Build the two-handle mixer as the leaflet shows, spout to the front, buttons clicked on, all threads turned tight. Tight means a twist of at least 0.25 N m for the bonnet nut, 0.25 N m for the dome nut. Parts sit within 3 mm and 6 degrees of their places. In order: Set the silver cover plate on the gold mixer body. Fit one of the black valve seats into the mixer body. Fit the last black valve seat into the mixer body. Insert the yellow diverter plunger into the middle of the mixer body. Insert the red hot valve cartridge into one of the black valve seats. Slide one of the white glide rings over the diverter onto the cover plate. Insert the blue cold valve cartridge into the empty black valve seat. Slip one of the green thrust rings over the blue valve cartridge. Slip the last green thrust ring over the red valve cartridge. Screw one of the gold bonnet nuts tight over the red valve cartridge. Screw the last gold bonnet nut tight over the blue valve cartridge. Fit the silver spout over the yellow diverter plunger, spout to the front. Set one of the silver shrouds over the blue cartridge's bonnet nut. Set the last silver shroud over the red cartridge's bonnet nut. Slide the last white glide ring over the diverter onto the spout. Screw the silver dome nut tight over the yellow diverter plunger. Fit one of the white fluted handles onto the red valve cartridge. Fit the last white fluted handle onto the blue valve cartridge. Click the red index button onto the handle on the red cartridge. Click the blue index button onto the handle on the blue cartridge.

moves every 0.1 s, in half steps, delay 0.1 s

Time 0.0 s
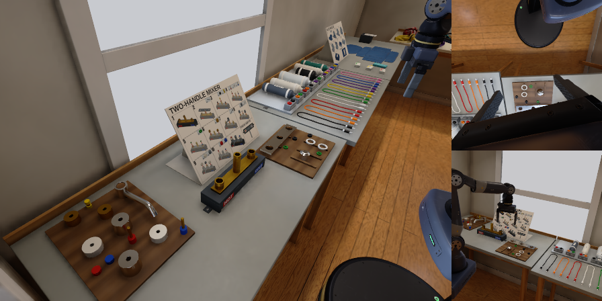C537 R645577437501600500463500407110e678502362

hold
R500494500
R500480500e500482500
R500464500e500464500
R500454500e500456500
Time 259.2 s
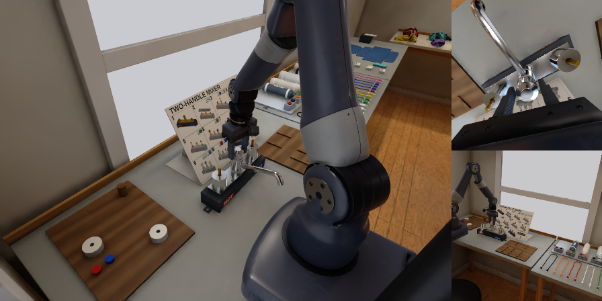C537 R515631415500600500431500427050e535501374

R500500498500394500500
R500500500502392500500
R502500500502392500500
R502498500500392500500
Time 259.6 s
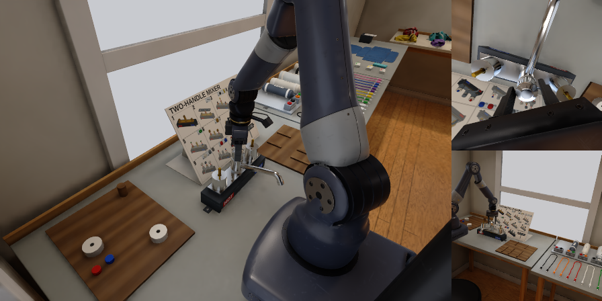C537 R515631415500600500506500400050e535501374

R500498500500392500500
R500500500500392500500
R501500498500392500500
R502500500500392500500
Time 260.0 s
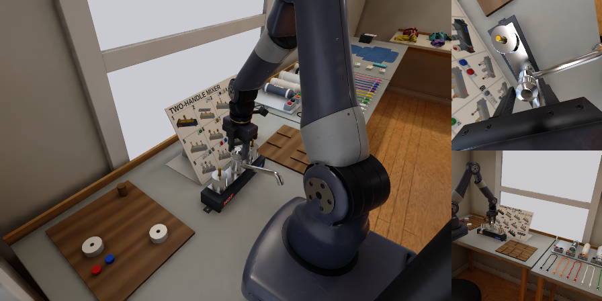C537 R515631415500600500577500436050e535501374

R502500500500394500500
R500500500500404500500
R500498500500442500500
R500498500500480500500
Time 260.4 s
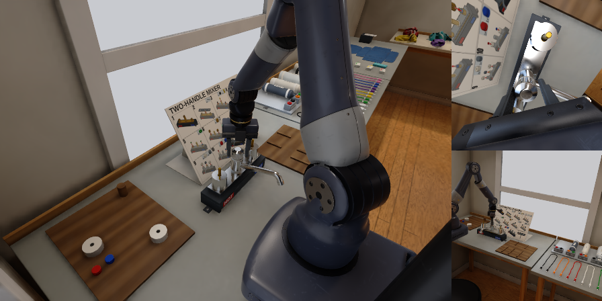C537 R515631415500600499600500510050e535502374

hold
R501500498500500500480
hold
hold
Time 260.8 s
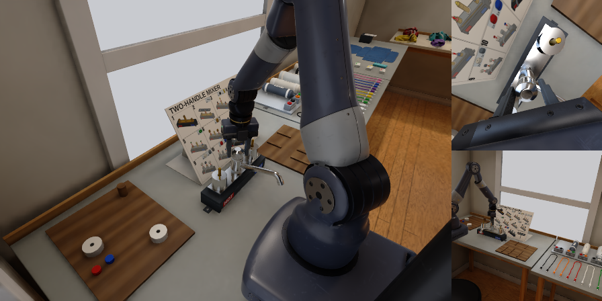C537 R515631415501600499598500519050e535502374

hold
hold
hold
R502498500500512500500
R502498500500550500500
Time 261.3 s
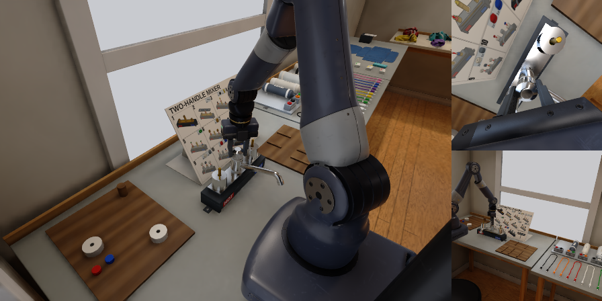C537 R515631415501600499598500519040e535502374

R502498500500588500500
R502498500500604500500
R502498500502608500500
R502498500502608500500
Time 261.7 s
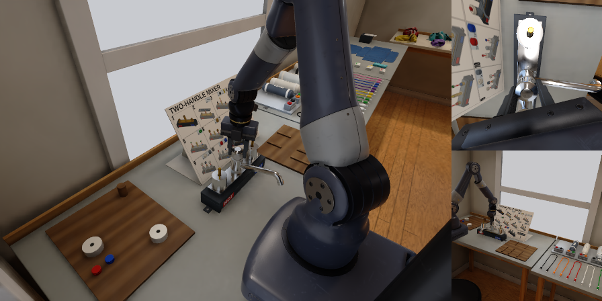C537 R515631415500600499593499463040e535502374

R502498500500608500500
R502498500500606500500
R502498500500606500500
R502498500500606500500
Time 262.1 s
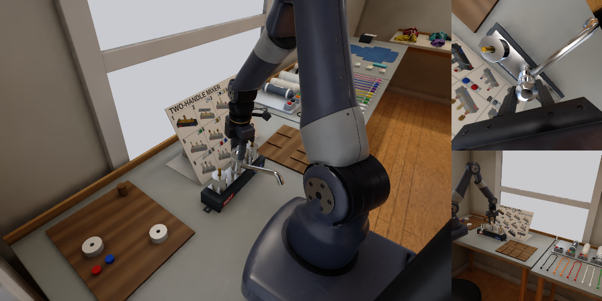C537 R515631415501600500537500407040e535502374

R502498500500608500500
R502498500500608500500
R502498500500608500500
R502498500500606500500
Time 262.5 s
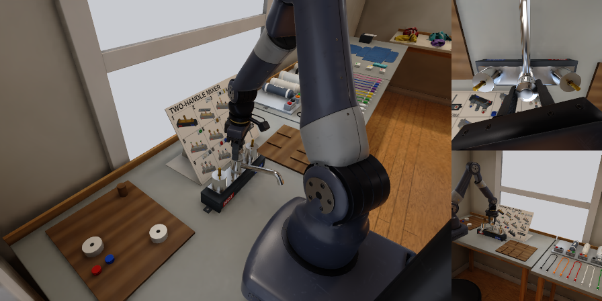C537 R515631415500600500457500410040e535502374

R502498500500608500500
R502498500500610500500
R502498500500608500500
R502498500500606500500
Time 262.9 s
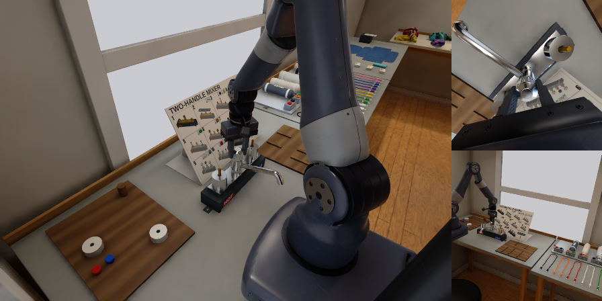C537 R515631415500600500405500470040e535502374

R502498500500608500500
R502498500500608500500
R502498500500608500500
R502498500500608500500
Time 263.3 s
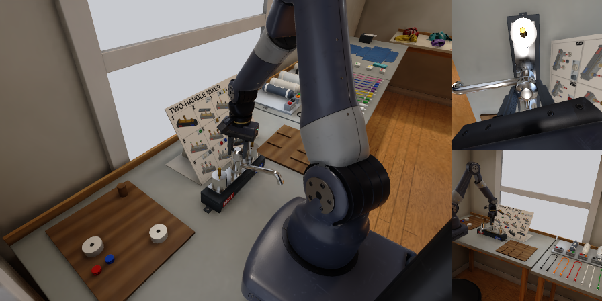C537 R515631415500600500412500548040e535502374

R502498500500608500500
R502498500500608500500
R502498500500608500500
R502498500500608500500
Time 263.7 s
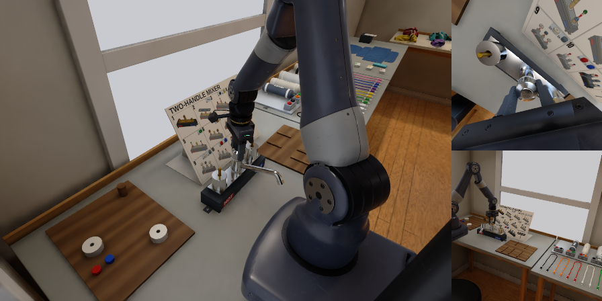C537 R515631415500600500475500597040e535502374

R502498500500606500500
R502498500500606500500
R502498500500598500500
R502498500500558500500
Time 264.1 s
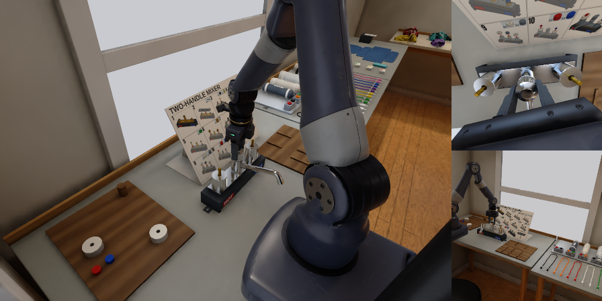C537 R515631415500600500553500585040e535502374

R502498500500518500500
hold
hold
R502498500500500500510
